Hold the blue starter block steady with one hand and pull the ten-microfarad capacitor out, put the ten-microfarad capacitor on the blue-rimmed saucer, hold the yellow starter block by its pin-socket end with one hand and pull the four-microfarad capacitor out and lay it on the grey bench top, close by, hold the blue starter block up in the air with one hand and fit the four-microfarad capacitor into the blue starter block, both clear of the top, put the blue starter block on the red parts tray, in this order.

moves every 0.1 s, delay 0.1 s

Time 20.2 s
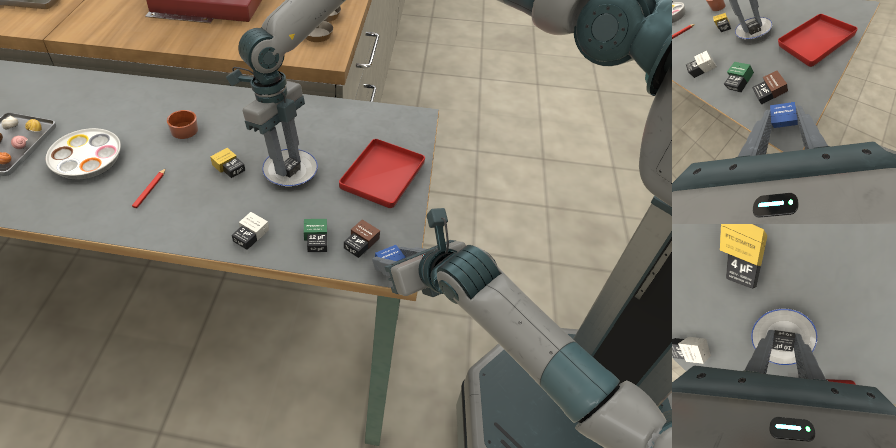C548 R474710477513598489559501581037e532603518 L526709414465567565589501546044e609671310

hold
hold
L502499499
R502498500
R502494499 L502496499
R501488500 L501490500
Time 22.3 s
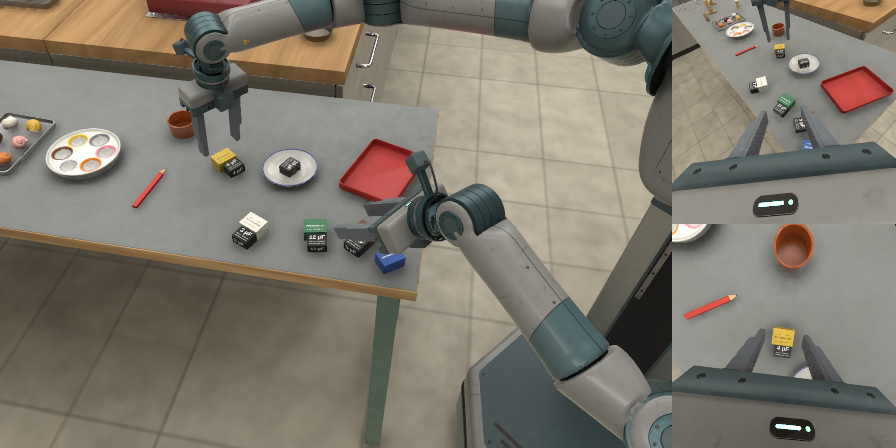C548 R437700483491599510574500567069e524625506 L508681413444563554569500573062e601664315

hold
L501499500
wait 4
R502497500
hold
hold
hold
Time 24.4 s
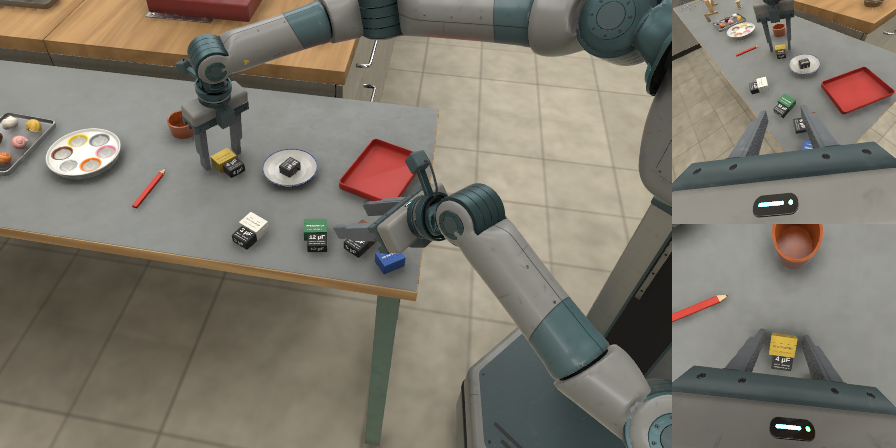C548 R436711484491599511573500568069e523631503 L508681413443563554569500573062e601664316

hold
hold
hold
R502498500500500500460
R502498500500500500460
R502498500500500500460
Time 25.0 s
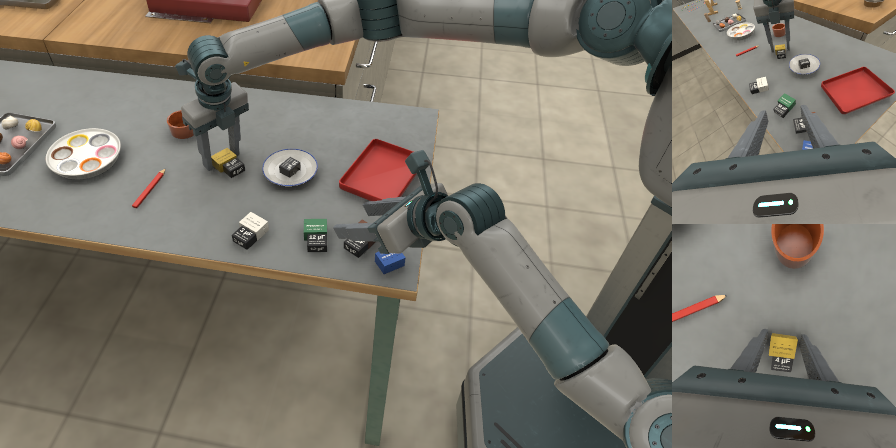C548 R436711484491599510573500568046e523631503 L508681413443563554569500573062e601664316

R502498500500500501490
R502498500500500501490
R502498500500500500490
R501499500500500500500
hold
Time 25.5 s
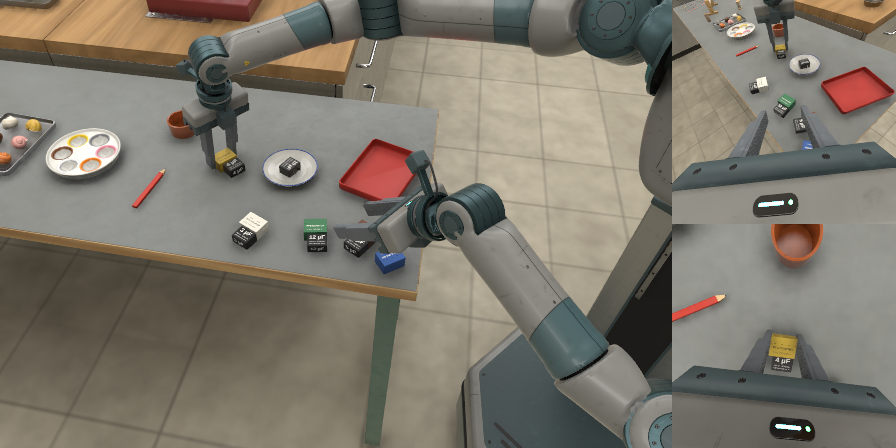C548 R436711484491599510573500568044e523631503 L508681413443563554569500573062e601664316

hold
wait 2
R502494500 L501499500
R502488499
R504479498 L500499501
R508472494
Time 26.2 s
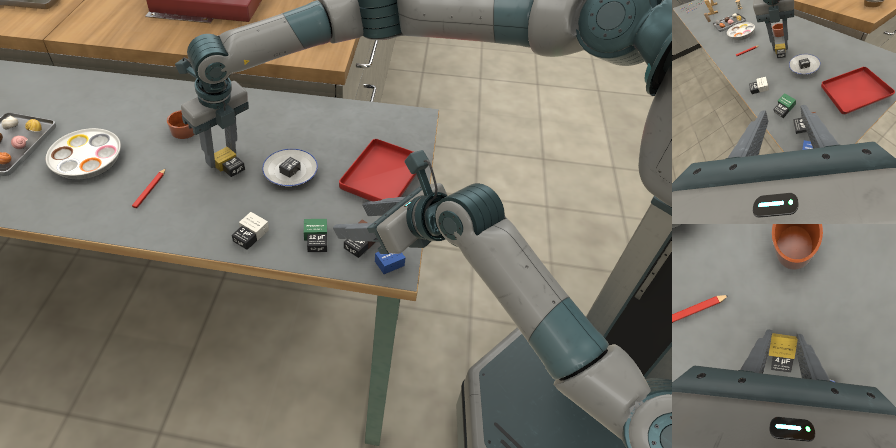C548 R436710484491599511573500568044e523631503 L508681413444563554569500573062e601664316

R516469485 L500499502
R525470475500499500500 L500500502
R536475465 L499500502
R543481457500498499500 L498501502
R548486452499498499500 L498501503
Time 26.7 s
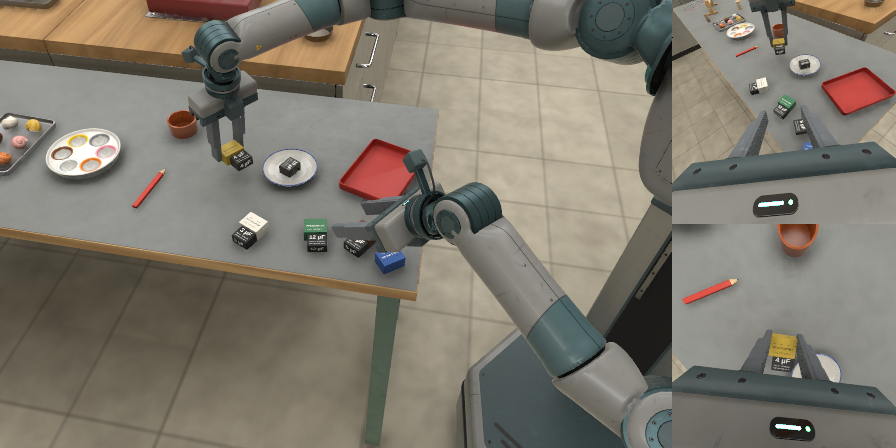C548 R444699476490599511573500568044e525623508 L507682414444563554569500573062e600664317

R550491450499498499500 L497501504
R551494449499498499500 L497501504
R551495448 L498501504
R551495448499498499500 L498501504
R551496448499498499500 L498501503
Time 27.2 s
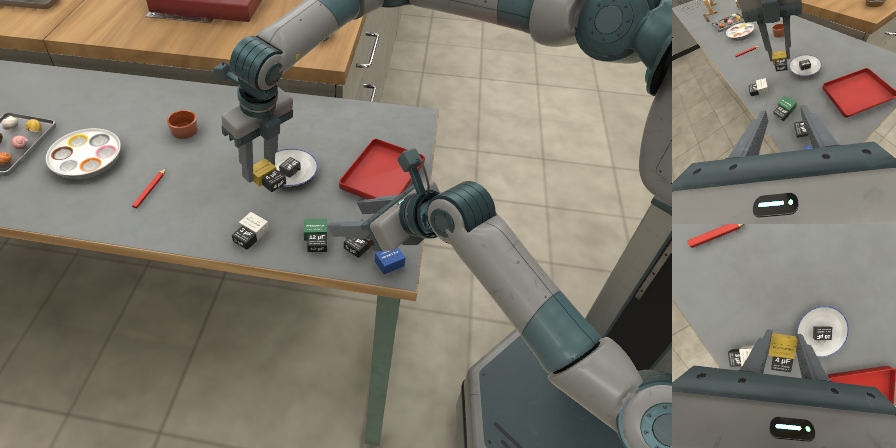C548 R463696456489599511571500570044e527618512 L506683415444563554569500573062e599663318

R550496449 L498500503
R548496450500498499500 L499500503
R544496454e490523482 L499500502
R540496459500498499500e490522481 L499500502
R533496466e492520484
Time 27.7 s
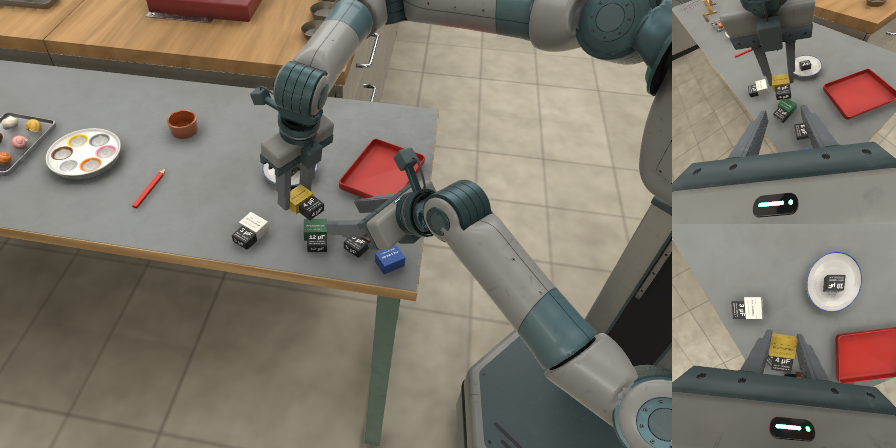C548 R482695437490599510569500572044e525625508 L504683416444563554569500573062e599663320

R527497472
R520497481 L501499501
R514498487500499500500
R508498492
L501499500
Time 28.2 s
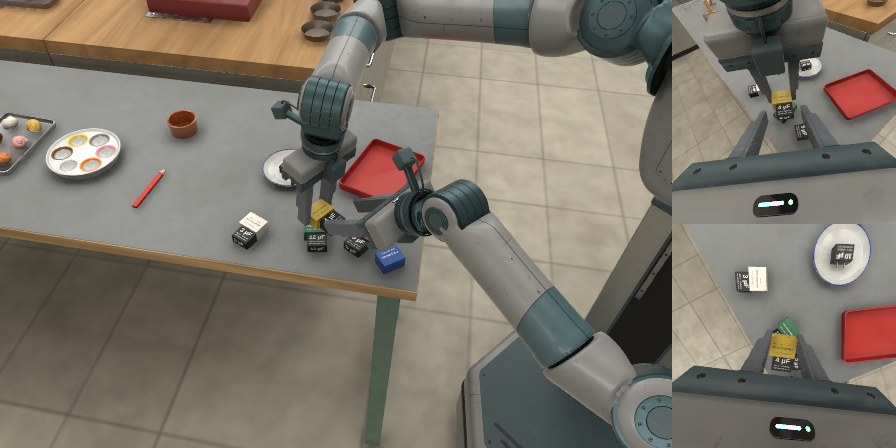C548 R491694428490599510568500573044e523631502 L504683417444563554569500573062e599663320

hold
L501499500
R502498500
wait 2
L500502501
L498506503
L495512506
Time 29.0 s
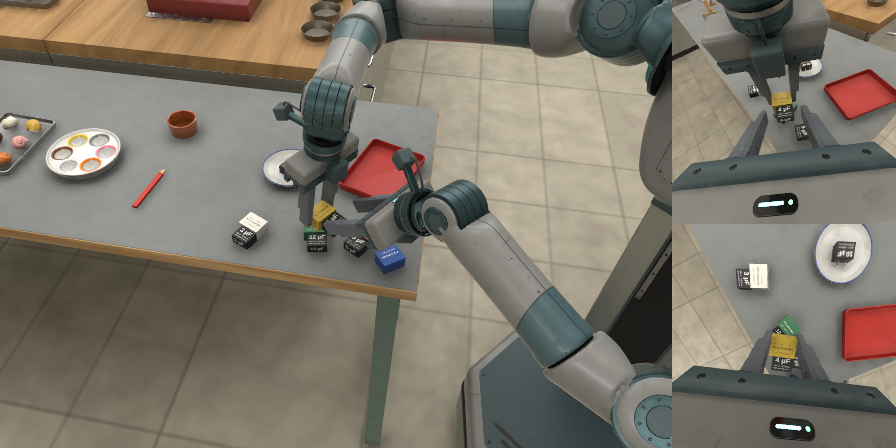C548 R492694427490599510568500573044e523632502 L504684417443563554569500573062e599663321

L493516508
L493517508
L493516508
L495512506
L497508504500500501500
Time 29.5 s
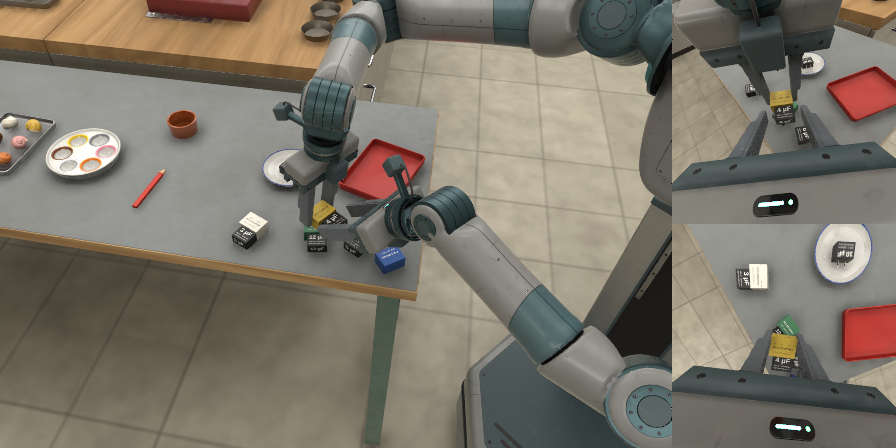C548 R491694427490599510568500573044e523632502 L501690419444563554569500573062e598664325

hold
hold
hold
hold
L501499500500500500460
L501499500500500500460
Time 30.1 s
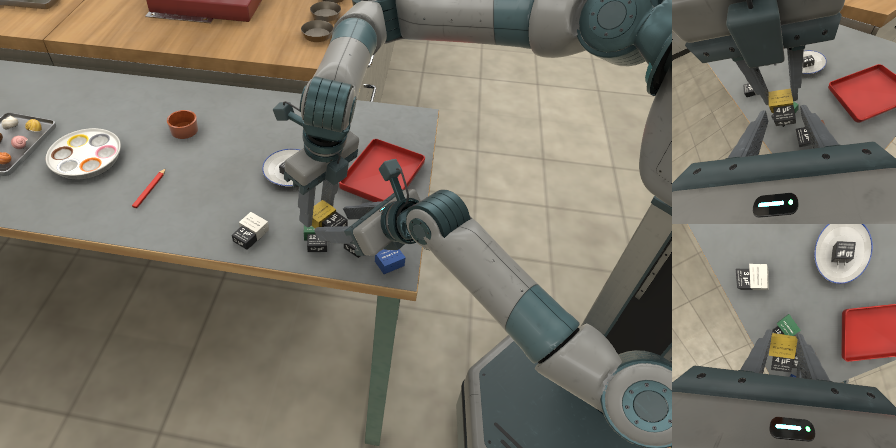C548 R491694427490599510568500573044e523632502 L500692420443562554569500573062e598665326

L502499500500500500460
L501499500500500500490
L501498500500500500490
L501498500500500500490
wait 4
L503499498499500500500
L505499496499500499500
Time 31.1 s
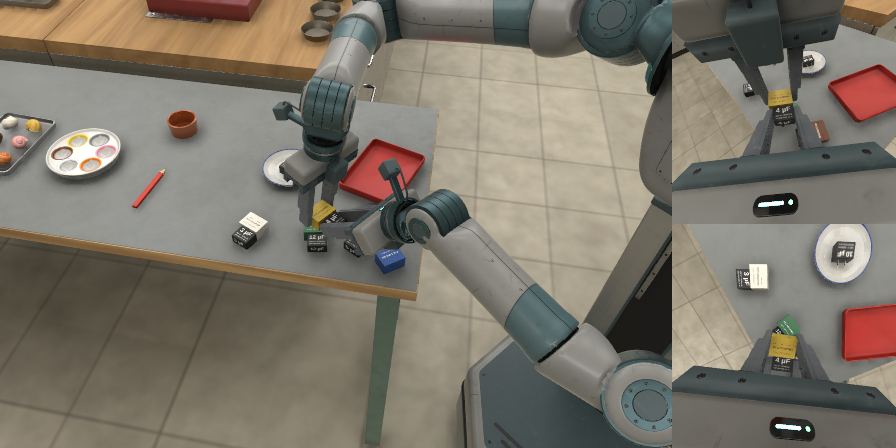C548 R491694427490599510568500573044e523632502 L500692421444563554569500572037e598665326

L508499493498500498500
L511498490497500497500
L513498488497500497500
L515499486497500497500
L517499484
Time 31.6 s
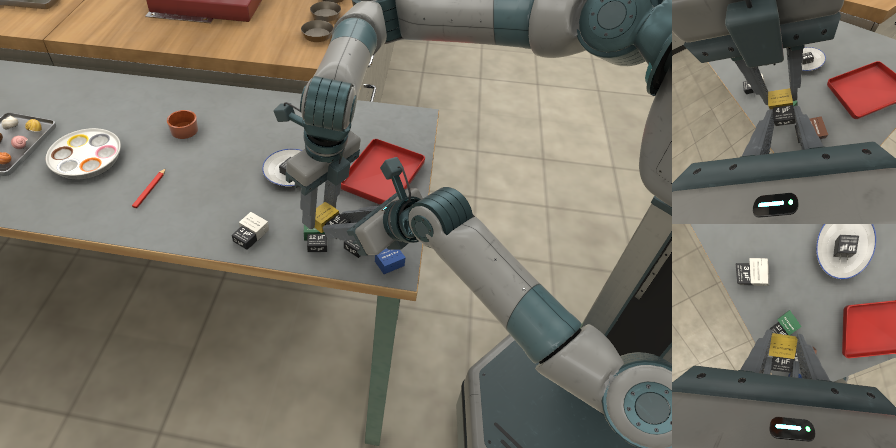C548 R493694426492599508568500574044e523632502 L501692419445565552569500573037e598664325

L518500483
L514498487
L511499491
L508499493
L507499495
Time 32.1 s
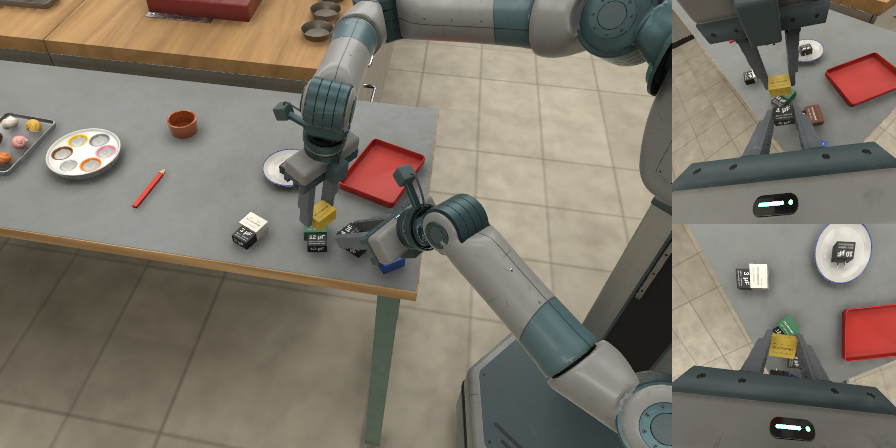C548 R492694427490599510568500573044e523632502 L507692413446567551569500573037e600665319

hold
hold
hold
hold
R498499503 L503499502
R495499507 L505499504500501500500
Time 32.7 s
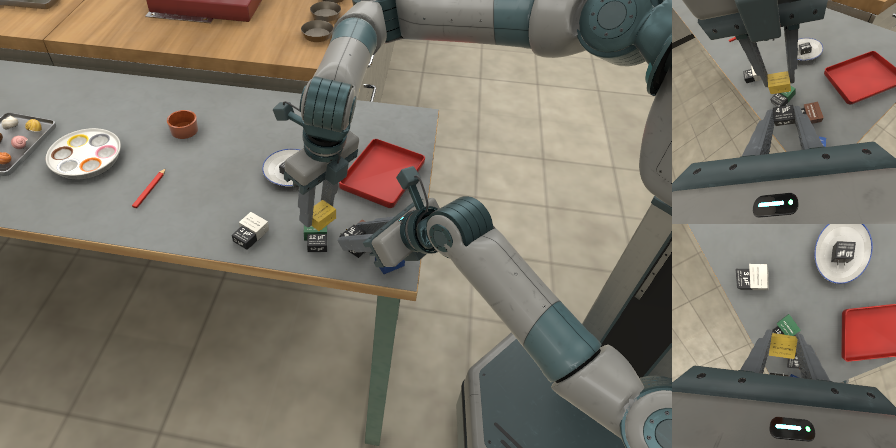C548 R491694427490599510568500573044e523632502 L508692413446567551569500573037e601666318

R488500515500501500500 L507500507500502501500
R481500522 L510500510500503501500
R471501532 L513501514500504501500
R464501539500501501500 L517501519501504501500
R459501545500502501500 L521502524501506501500
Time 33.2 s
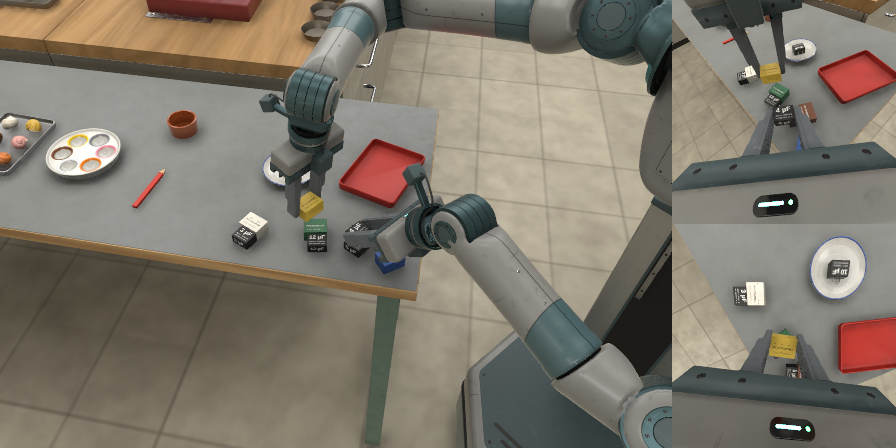C548 R484695435491599510569499573044e524628505 L511693416447567553571501570037e602666319

R456501548 L524503528501507501500
R454501550500502501500 L527504531501508501500
R454502551 L529506533502508501500
R453501551500502501500 L529508533502508501500
R454502551 L529510532502508501500
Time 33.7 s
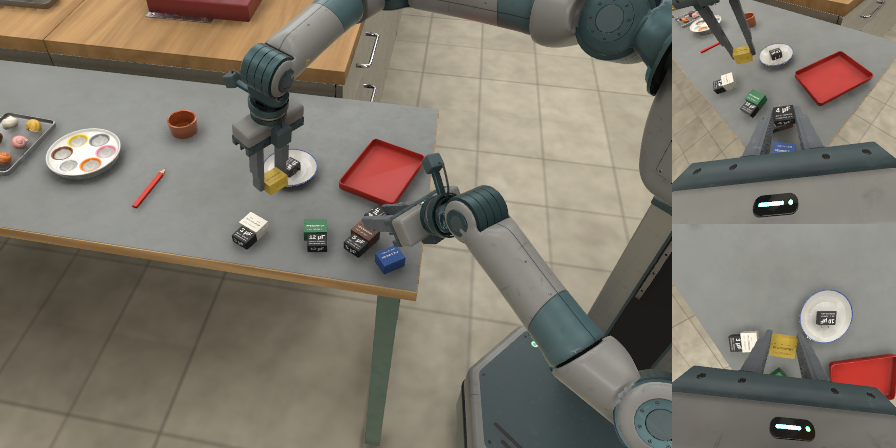C548 R465696454491599510570499571044e527619511 L520695428452565559578500563037e603670322

R454502551 L527513530501508500500
R455503551500501501500 L524516527501507500500
R456507549500502501500 L520517522501506500500
R458511546 L516519517501505500500
R465517539 L511519511
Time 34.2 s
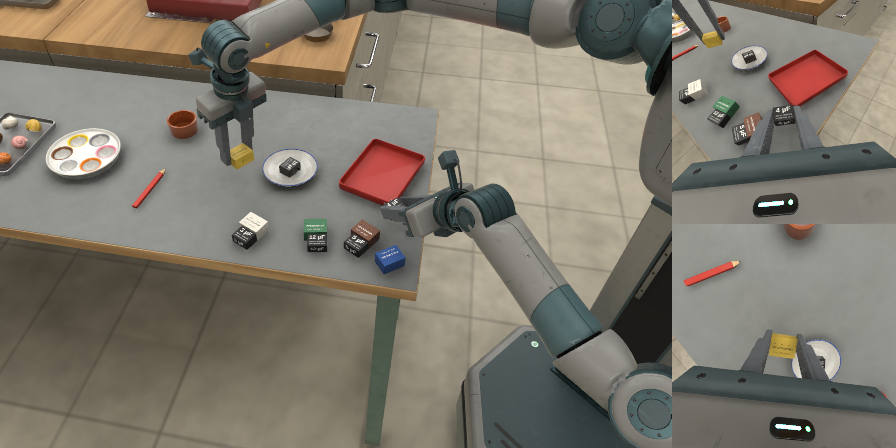C548 R446698474492599509572500569044e526620510 L529701439457564564583500555037e605674327

R472522531501501501500 L507519506
R482526520 L504516502
R490526511 L503513500
R497521504 L502509500
R500515501501500501500 L502507500
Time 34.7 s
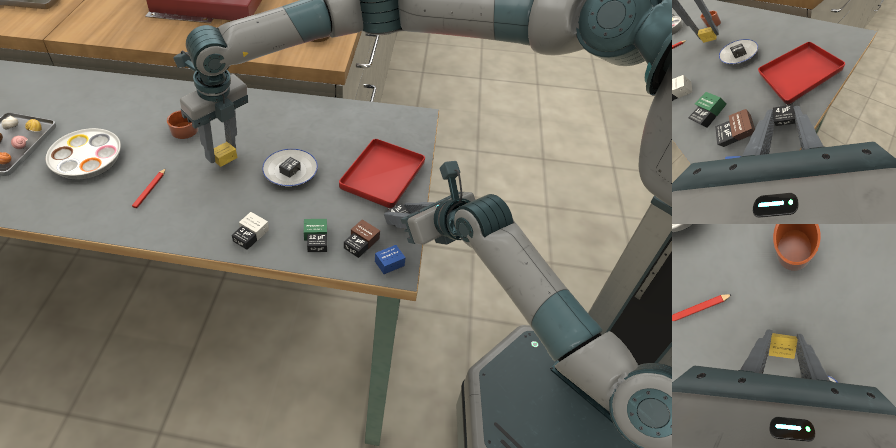C548 R436708484491599509573500569044e523628504 L531708442459563565584500554037e608677329

R502508501
R502503500
hold
hold
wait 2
R502499499500500500513 L501499500500500501513
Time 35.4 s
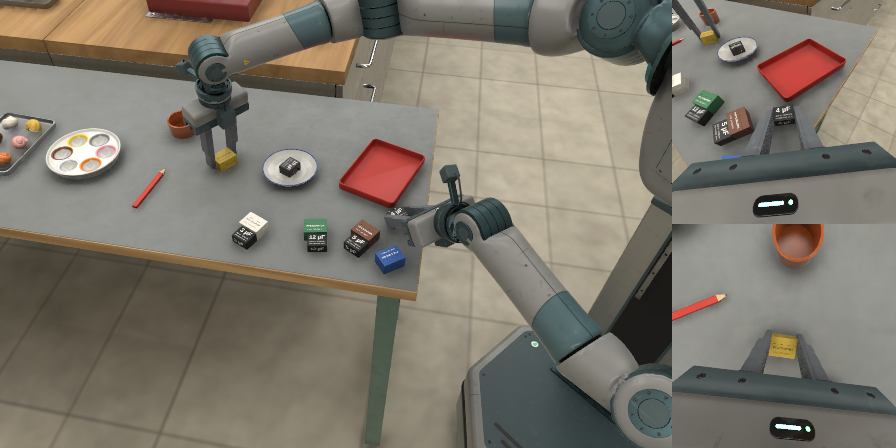C548 R436711485491599510573500569044e523630503 L531709442459563565584500554037e608678329

hold
hold
R501498500
R501497500
R502493500 L501498499
R503487500 L501497499
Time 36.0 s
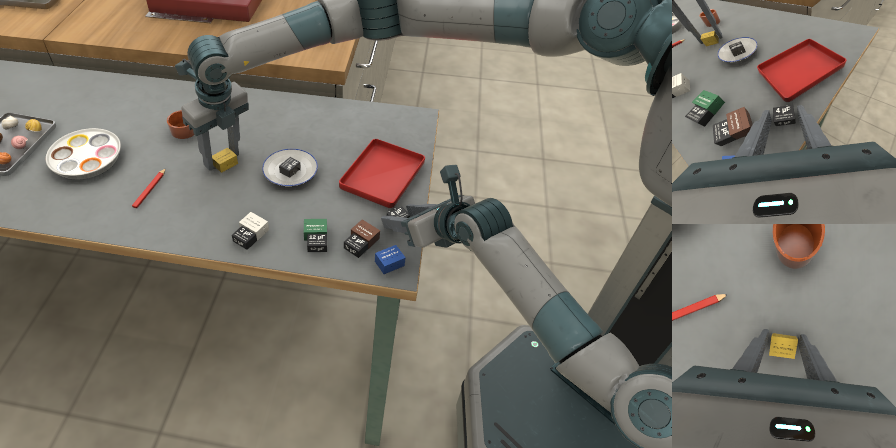C548 R436711484491599510573500569057e523631503 L531709442458563565584500554050e608678329

R504477499500498500500 L501496499
R507471498500495500500 L502495500
R512469495500490500500 L502494500e495494500
R518473492500485500500 L502493500
R523480489500480500500 L501492500
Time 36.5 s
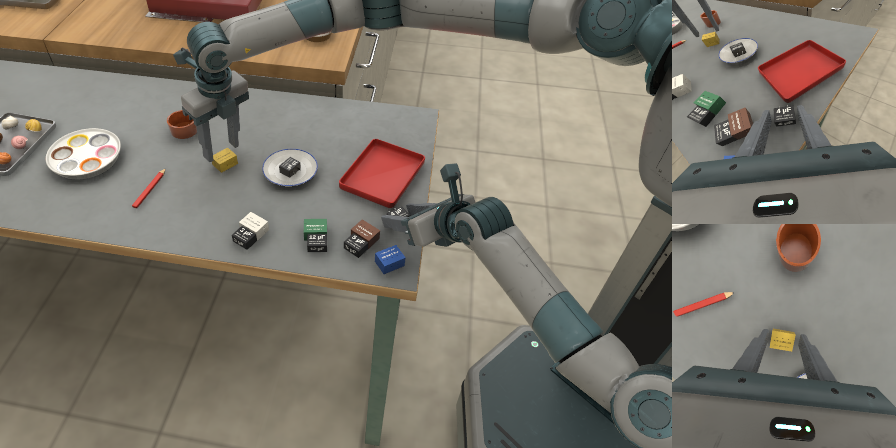C548 R437703484490599510569500572057e524626506 L531708441458563565584500554050e608678328

R527487487500477500500 L501490500
R530492486500475500500 L501489500
R531495485499473500500 L501488499
R532497485499473499500 L502487498
R532498485499473499500 L501487496
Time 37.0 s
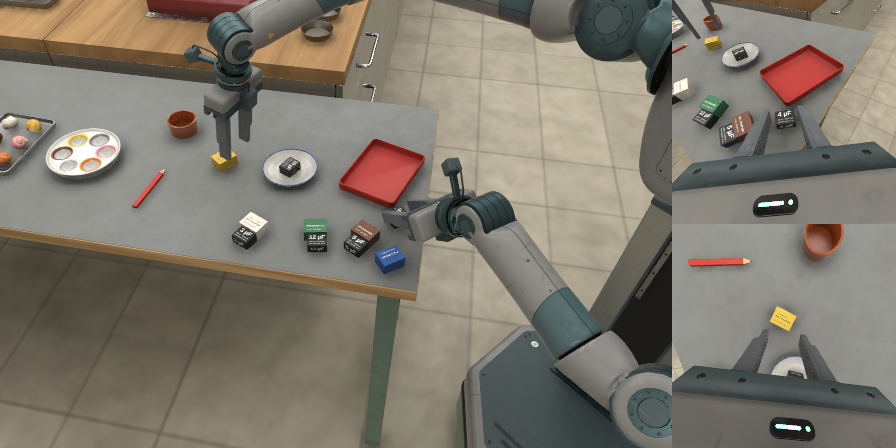C548 R447698479487599507544499590057e529613515 L531705441458563565584500554050e607676328

R532499484499473499500 L501487494
R532499484500473500505 L500488493500501500519
R532499484500472500500 L500488491
R533498485500473500500 L500489490
R533498485499473499500 L501491488
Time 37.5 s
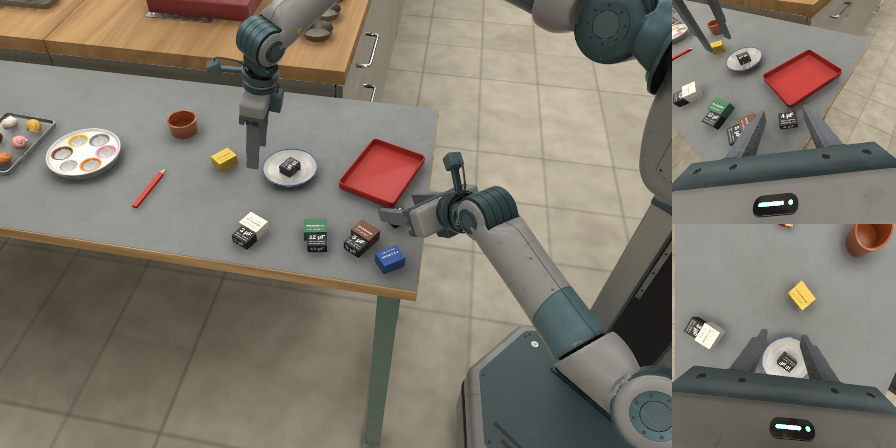C548 R459698473485599502507499600062e533599519 L531700439459563566585500553069e605674326

R533499485499473499500 L501491486500501500500
R533499485499473499500 L500492484
R532499485500472500500 L499492483500502500500
R532499485500473500500 L499494481
R532499484500473500500 L499496480
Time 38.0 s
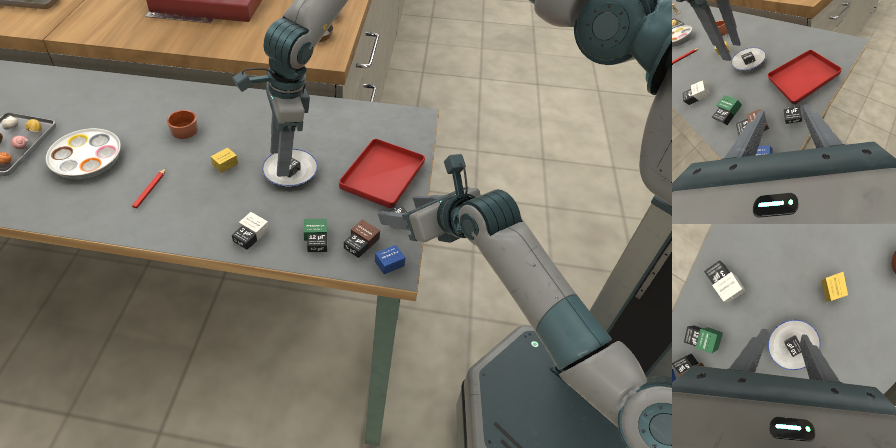C548 R472698467486599496469499595062e536589520 L530697434460563566585500552069e605671320

R533499485500473499500 L500497479500501500500
R532498484500473499500 L500497479500502500500
R533498485500473499500 L500498478
R532498485499472500500 L500498479500502500500
R533499485499472500500 L499499480
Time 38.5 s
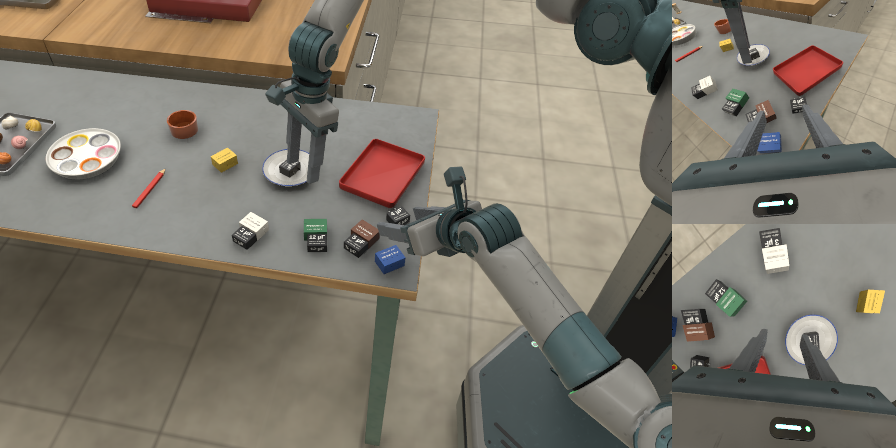C548 R484698461489599492436499577062e538583520 L530696425461563567586500550069e606669313

R533499485499473500500 L499498481500502501500
R533499485500473500500 L500499483
R533499485500473500500 L500499483
R533499485500473499500 L500500484500501500500
R533499485500473499500 L500500485
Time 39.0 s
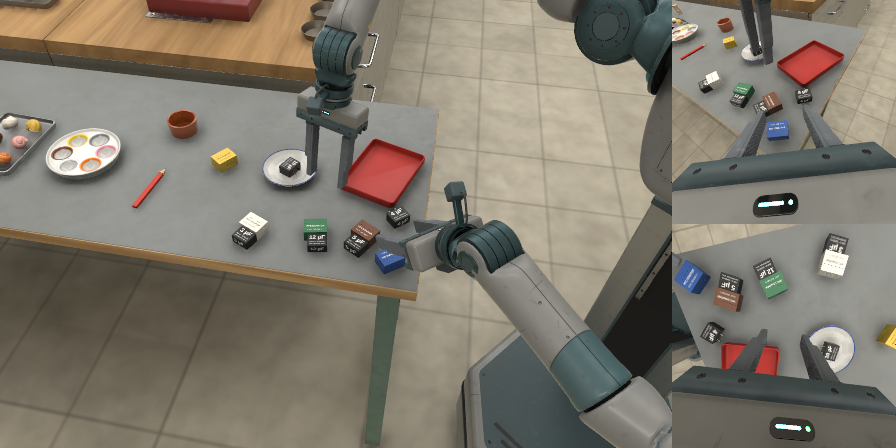C548 R497698456493599488412499547062e539579520 L529696418462563568587501549069e608668307

R533499485500473499500 L500500486500501500500
R533499486500473500500 L500501487
R533499486500473500500 L500501488500501500500
R533499486500473500500 L500502489500501500500
R533499486500472499500 L500502491
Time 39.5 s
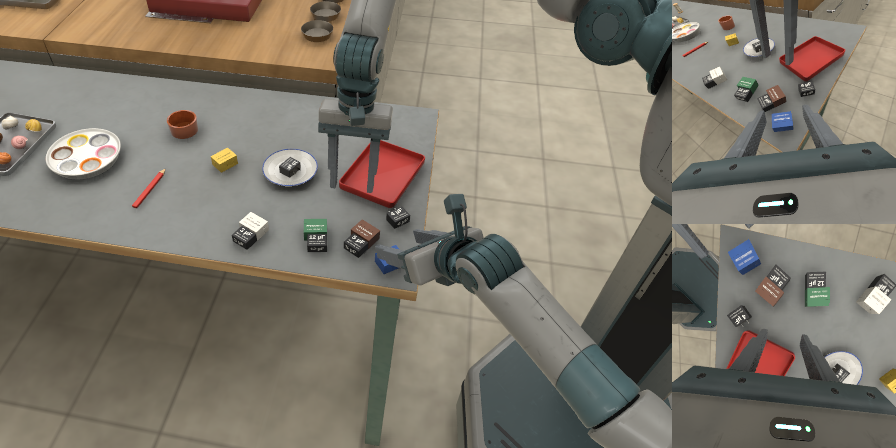C548 R509698450498599486401499511062e539579520 L529697412463563568588500547069e610667303

R533499486500472499500 L501503492
R532499486500473500500 L501504494
R532499486500474500500 L501505496
R531499487500475500500 L501504497
R528499488500477499500 L501504498
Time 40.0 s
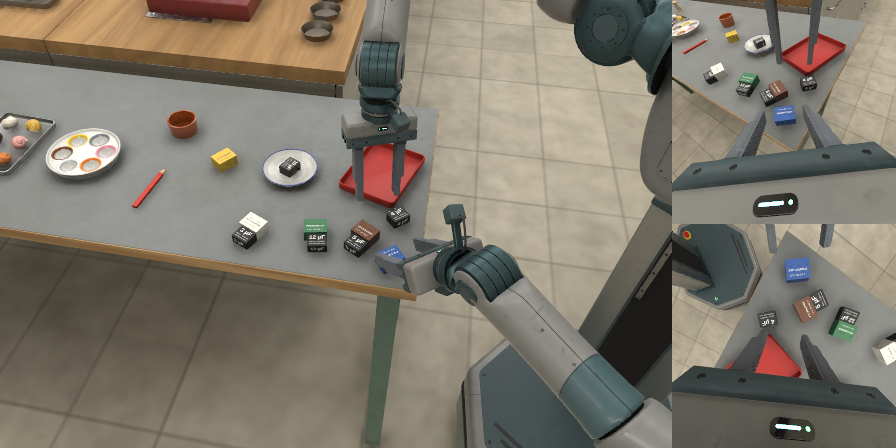C548 R522698445503599487404500473062e538581520 L529698409463563568588500547069e611667301

R524500490500480500500 L501503499
R520501492500484500500
R514503494500489500500 L502502500
R509504496500493500500 L502502500
R506504498
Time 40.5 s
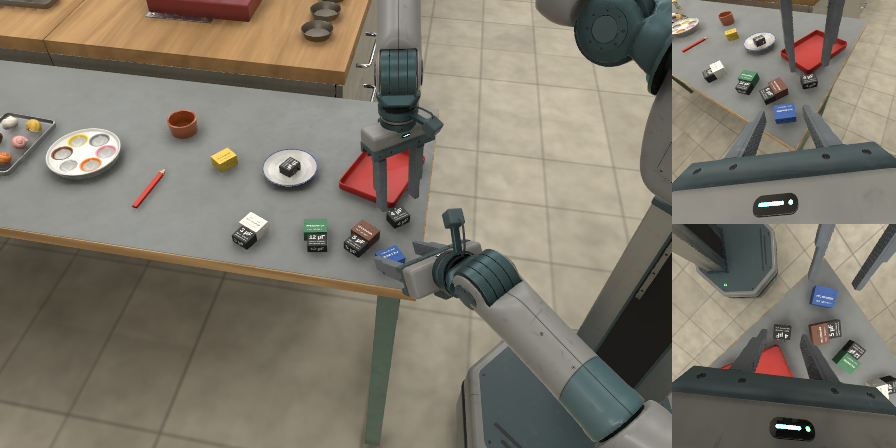C548 R531699441507599488414500449062e536585519 L529700409463563568588500547069e611667301

hold
hold
hold
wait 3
R500500500
hold
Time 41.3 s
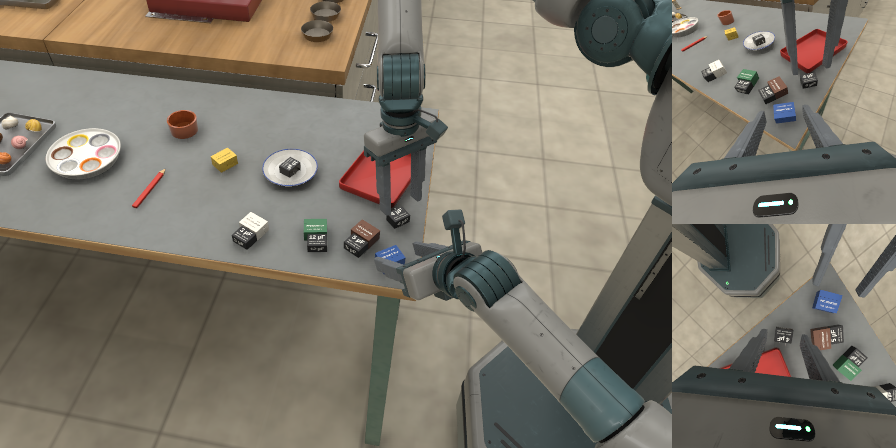C548 R532700440507599488416500446062e535587519 L529701409463563568588500547069e612668301

hold
hold
hold
R502503499 L500502502
R502508499 L499505504
R503515499 L497512508500501500500
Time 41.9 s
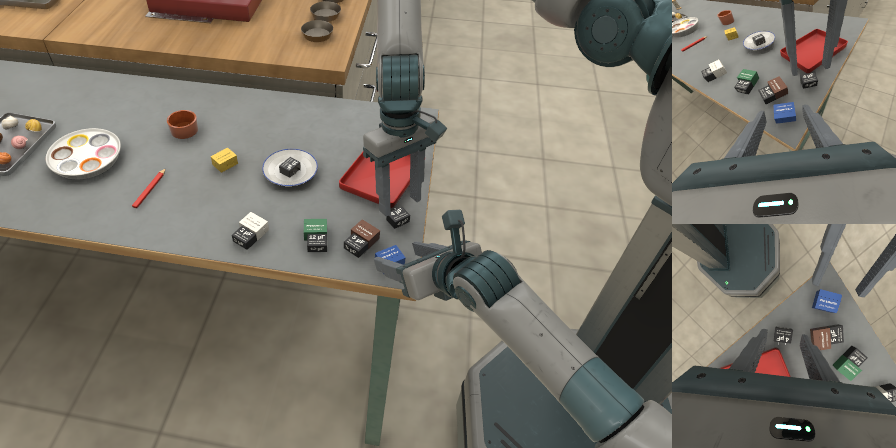C548 R532701440507599488416500446062e535588519 L528701409463563568588500547069e612668301

R503521498 L496516511
R503522498 L495518511
R502520498 L496516510501500500500
R502515498 L497512507
R502510499500500500500 L499507505
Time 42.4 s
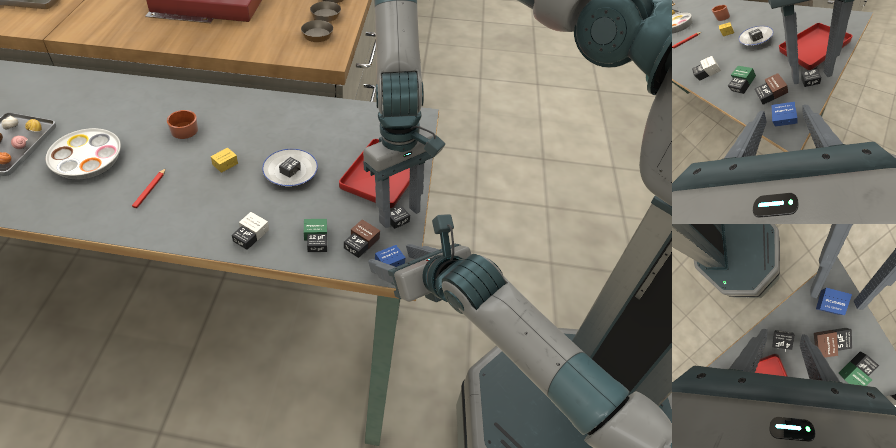C548 R532709440508599488416500446062e533596519 L526707413464563569589500546069e611670306

R502506499 L500503503
R502502500
hold
hold
R502499500500500500460 L501500500500500500460
R501499500500500500460 L501500500500500500460
